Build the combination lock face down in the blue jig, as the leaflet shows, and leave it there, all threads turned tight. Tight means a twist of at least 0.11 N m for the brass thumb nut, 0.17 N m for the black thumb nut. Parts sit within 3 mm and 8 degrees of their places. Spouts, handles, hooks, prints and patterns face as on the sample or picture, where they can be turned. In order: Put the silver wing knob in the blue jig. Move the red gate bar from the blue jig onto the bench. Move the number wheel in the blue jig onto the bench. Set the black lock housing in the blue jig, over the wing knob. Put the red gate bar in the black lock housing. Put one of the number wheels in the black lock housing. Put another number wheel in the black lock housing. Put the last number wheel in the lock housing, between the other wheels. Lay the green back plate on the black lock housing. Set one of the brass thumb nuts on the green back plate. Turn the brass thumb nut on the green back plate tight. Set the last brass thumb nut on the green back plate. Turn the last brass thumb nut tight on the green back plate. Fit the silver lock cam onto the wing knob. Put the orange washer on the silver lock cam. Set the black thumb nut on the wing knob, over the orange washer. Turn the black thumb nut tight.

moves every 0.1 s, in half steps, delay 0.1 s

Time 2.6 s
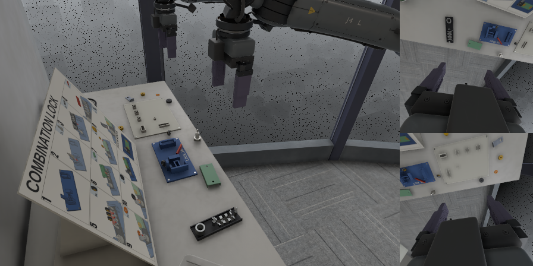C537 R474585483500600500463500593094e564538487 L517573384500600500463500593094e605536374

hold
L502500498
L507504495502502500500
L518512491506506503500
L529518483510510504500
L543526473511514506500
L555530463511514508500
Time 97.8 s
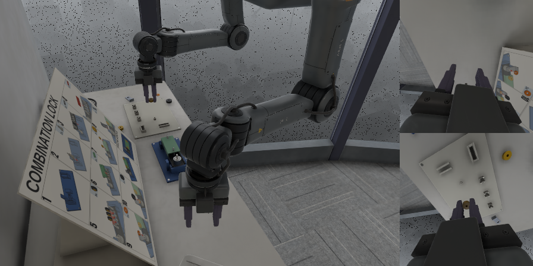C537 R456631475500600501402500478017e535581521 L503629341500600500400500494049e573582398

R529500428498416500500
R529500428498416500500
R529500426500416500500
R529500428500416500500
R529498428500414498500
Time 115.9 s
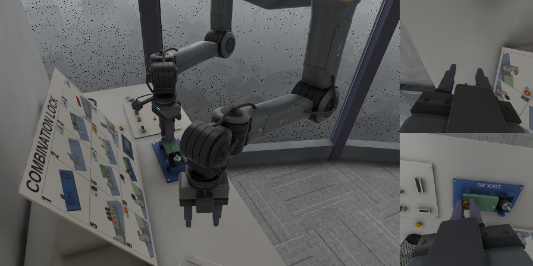C537 R476636428500600500562500422017e520582500 L503629341500600500400500494049e573582398

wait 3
R500500500500520500500
R500500500500544500500
R500500500500572500500
R500500500500596500500
R500500500500606500500
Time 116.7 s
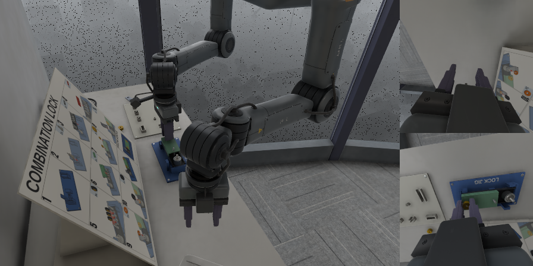C537 R476636428500600500534500406017e520582502 L503629341500600500400500494049e573582398

R500500502500608500500
R500500502500608500500
R500500500500608500500
R500500500500608500500
R500500500500608500500
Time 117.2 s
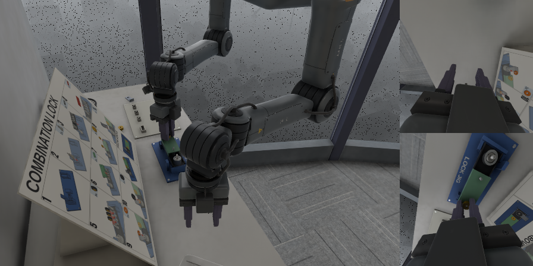C537 R476636428500600500437500422017e518583507 L503629341500600500400500494049e573582398

R500500502500606500500
R502500502500606498500
R502500502500608498500
R502500502500608498500
R502500502500608498500
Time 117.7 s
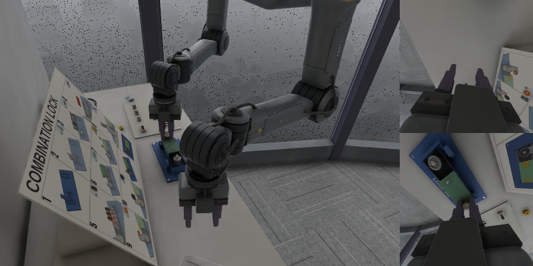C537 R476636428500600500401500514017e516583509 L503629341500600500400500494049e573582398

R502500500502608498500
R504500501502608498500
R504500501500608500500
R504500501500606500500
R504500501500606498500
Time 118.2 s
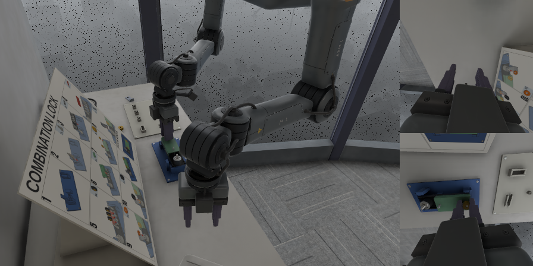C537 R475636428499600500461499592017e511583508 L503629341500600500400500494049e573582398

R504500501498608498500
R504500501498608498500e479496482
R504500501500608498500
R504500499500600498510
R504500499500562498509
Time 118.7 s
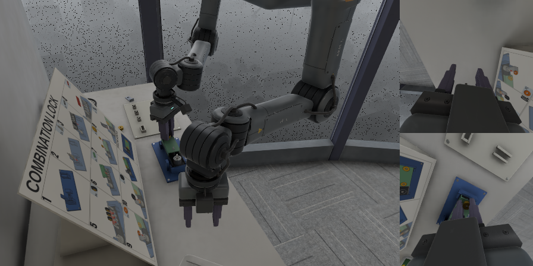C537 R475636428500600500559500581017e506582504 L503629341500600500400500494049e573582398

hold
hold
hold
hold
hold
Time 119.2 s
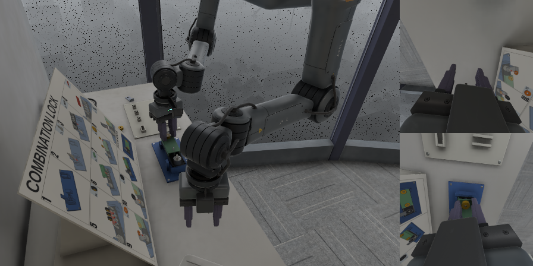C537 R476636428501600500579500562026e504581503 L503629341500600500400500494049e573582398

hold
R500500500500482500500
R498500500500460500500
R498500502500432500500
R500500500500408500500
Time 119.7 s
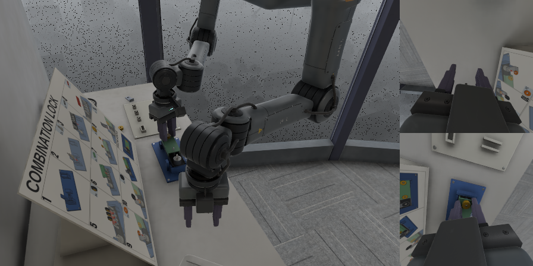C537 R476636428501600500564499577026e505582504 L503629341500600500400500494049e573582398

R502500500498398502500
R500500500498396500500
R500500500500396500500
R500500498500396502500
R500500500500396502500
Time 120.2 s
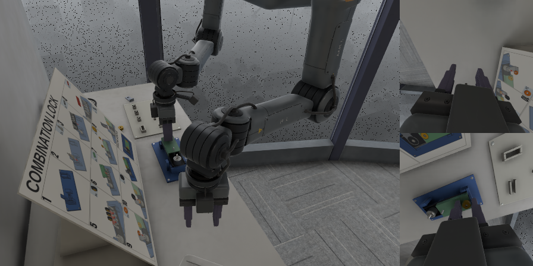C537 R476636428500600500472500596026e511583507 L503629341500600500400500494049e573582398

R500500502500396500500
R500500500500396500500
R500500498500396500500
R500500500500396500500
R500500500498396500500
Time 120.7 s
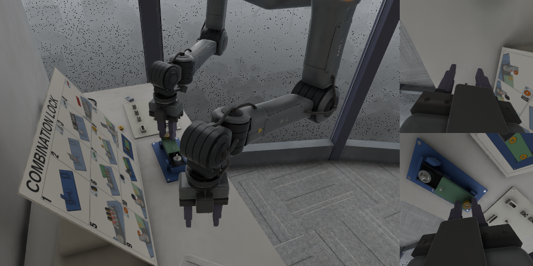C537 R476636428500600500404500528026e515583509 L503629341500600500400500494049e573582398

R500500500498398500500
R500500500500396500500
R500500500500396500500
R500500500500396500500
R500500500500396502500
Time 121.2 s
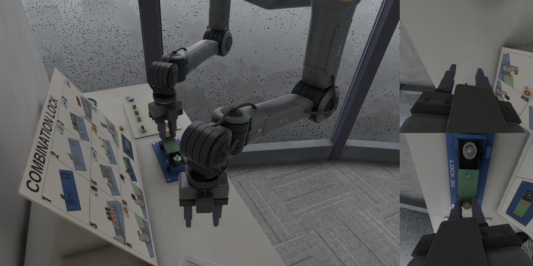C537 R476636428501600500424500435026e519583507 L503629341500600500400500494049e573582398

R500500500500396502500
R500500500500396500500
R500500500500396500500
R500500500500396500500
R500500500500402500500
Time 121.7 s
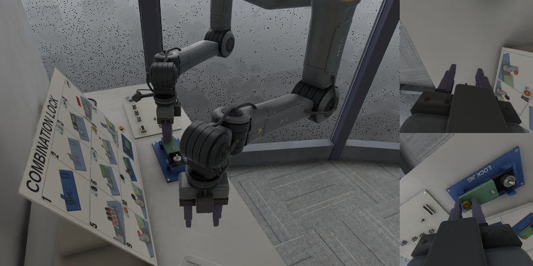C537 R476636428500600500514500401026e520583503 L503629341500600500400500494049e573582398

R500500500500424500500e502498488
R500500500500448500500
R500500500500474500500
R500500498500492500500
hold
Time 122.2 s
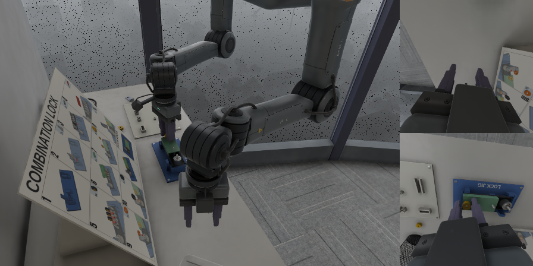C537 R476636428500600500562500421026e520582500 L503629341500600500400500494049e573582398

R500500500
R500500500500502500484
hold
hold
hold
hold
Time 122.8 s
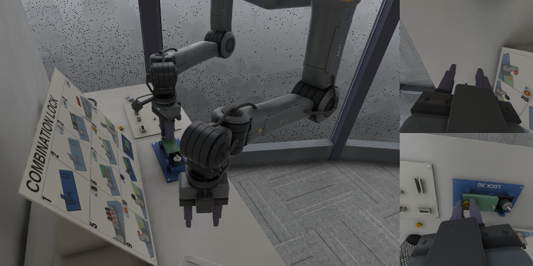C537 R476636428500600500561500421017e520582500 L503629341500600500400500494049e573582398

hold
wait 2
R500500500500518500500
R500500500500542500500
R500500500500570500500
R500500500500594500500
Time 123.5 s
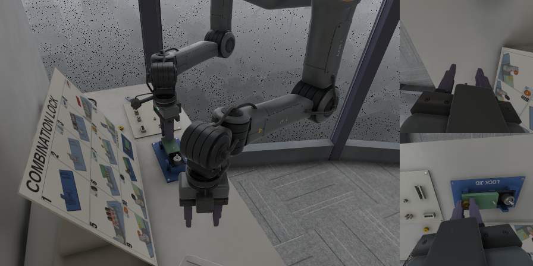C537 R476636428500600500542500409017e520582501 L503629341500600500400500494049e573582398

R500500500500604500500
R500500502500606498500
R500500502500606498500
R500500500500606500500
R500500500500606500500
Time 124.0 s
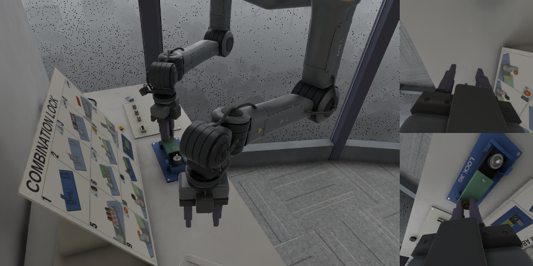C537 R476636428500600500447500415017e519583505 L503629341500600500400500494049e573582398

R500500500500606500500
R502500500500606498500
R502500500500606498500
R502500500500606498500
R502500500500606498500
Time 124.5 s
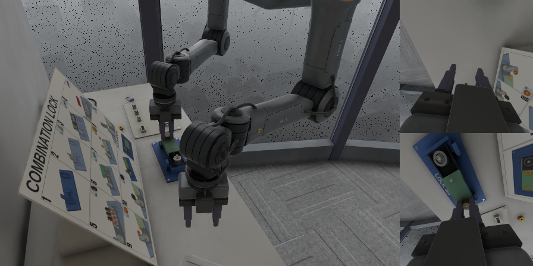C537 R476637428500600500400500500017e517583508 L503629341500600500400500494049e573582398

R502500500500606498500
R502500500500606498500
R504500501500606498500
R504500501500606498500
R504500501500608498500
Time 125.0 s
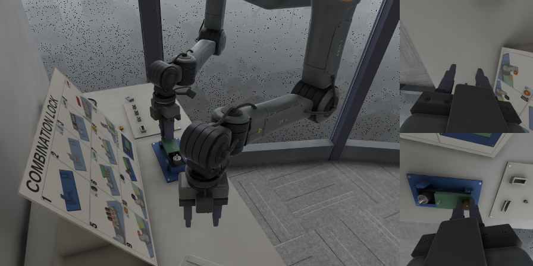C537 R476636428500600500447500585017e513583509 L503629341500600500400500494049e573582398

R502500500500608498500e476498486
R502500500500608498500
R502500500500606498500
R500500500502592500500
R500500500502574500500
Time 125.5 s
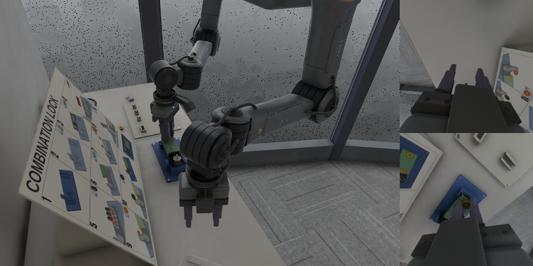C537 R476636428500600499542500591018e508582506 L503629341500600500400500494049e573583398

R500500502500554500500
R500500502500538498500
R500500502500530498500
R500500502500526500500
R502500500502518500500
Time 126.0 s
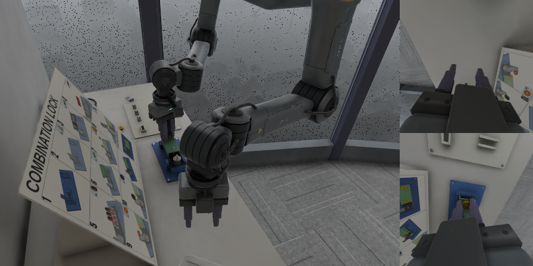C537 R476636428501600499575500566018e505582503 L503629341500600500400500494049e573583398

hold
R502500500500502500500
hold
hold
R502500500500500498510
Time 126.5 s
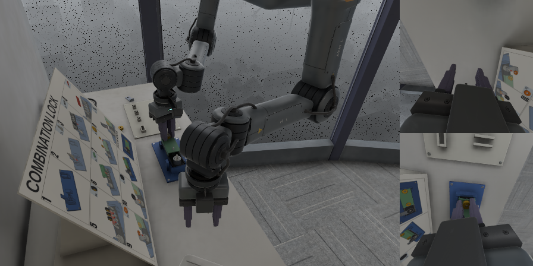C537 R476636428500600500579500562018e504582503 L503629341500600500400500494049e573583398

R502500500500500498508
hold
hold
hold
R498500500
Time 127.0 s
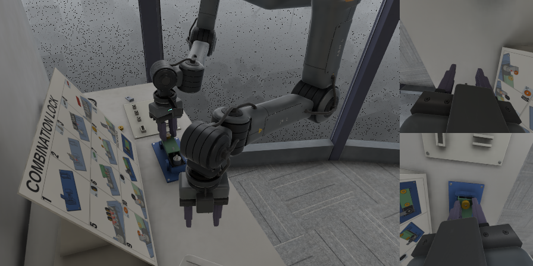C537 R476636428501600500579499562026e504582503 L503629341500600500400500494049e573583398

hold
hold
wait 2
R493478503500496500507
R484460509500490500500
R453468526500468502500
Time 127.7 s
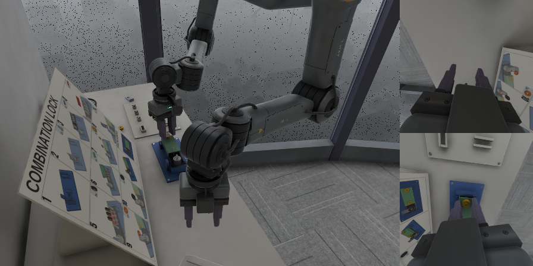C537 R475633428501600500577500564026e502581504 L504629341500600500400500494049e573583398

R426484542500446500500
R412496552500436500500
R404498552500432500500
R404500552500430500500
R404500552500430502500
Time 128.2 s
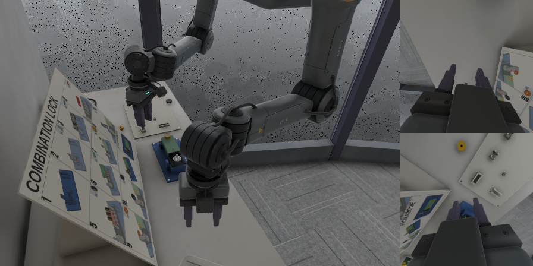C537 R453630440501600500534500594033e501581509 L503629341500600500400500494049e573583398

R403502554502430502500
R410504551502434502500
R431520537500450502500
R460538521500470500500
R484544507500486500500
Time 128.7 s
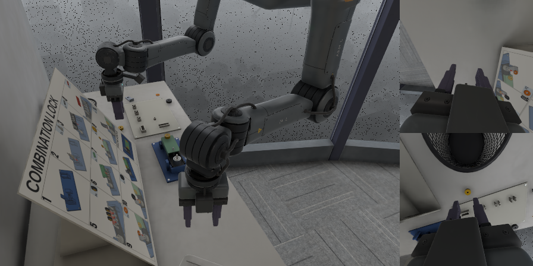C537 R431633453500600500478500598033e502581505 L503629341500600500400500494049e573583398

R496538501
R502524500
hold
hold
hold
R498510500
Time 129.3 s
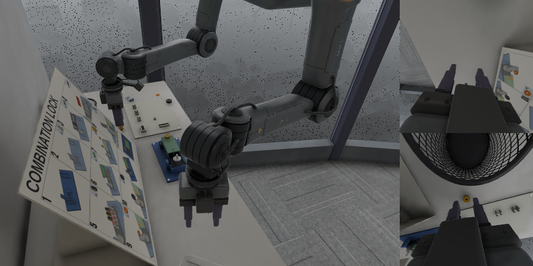C537 R430640453500600500475500597033e504581502 L503629341500600500400500494049e573583398

R500522500
R500526500
R500526500
R498522500
R500514500
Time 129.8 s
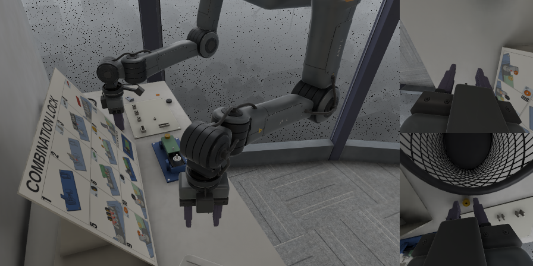C537 R430645453500600500475500597033e504581499 L503629341500600500400500494049e573583398

R500508500
hold
hold
R500498500500502500480
hold
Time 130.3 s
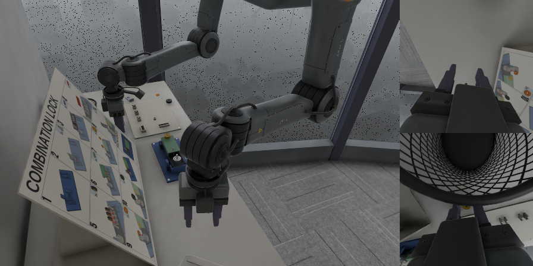C537 R430647453500600500475500597033e505581498 L503629341500600500400500494049e573583398

hold
hold
hold
hold
hold
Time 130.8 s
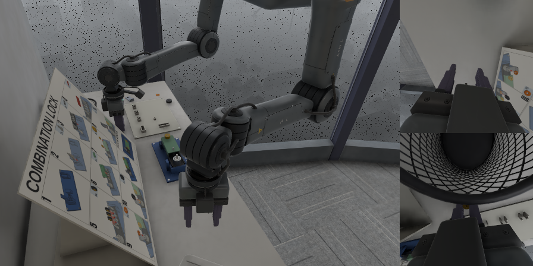C537 R430647453500600500475500597017e505581498 L503629341500600500400500494049e573583398

hold
R500482500500500500494
R500460500
R498438500500498500500
R503426496500492500500
R517442487500466500500
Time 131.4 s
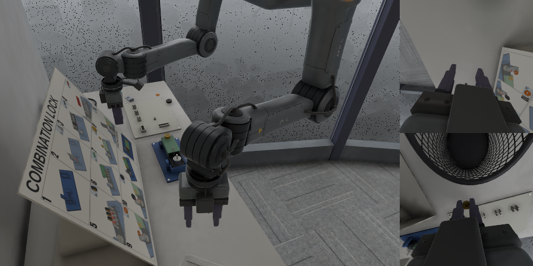C537 R430637453500600500474500597017e503581502 L503629341500600500400500494049e573583398

R530472477500440500500
R542492469502422500500
R545498463502412500500
R545500463500410498500
R545500463498410498500
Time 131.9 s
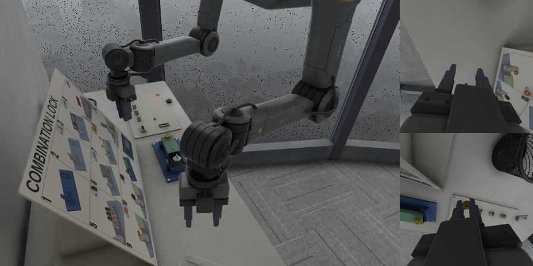C537 R439631446499600501420499561017e505582506 L503629341500600500400500494049e573583398

R545500463498410500500
R547500465500410500500
R545500465500410500500
R545500463500410500500
R545500465500412500500
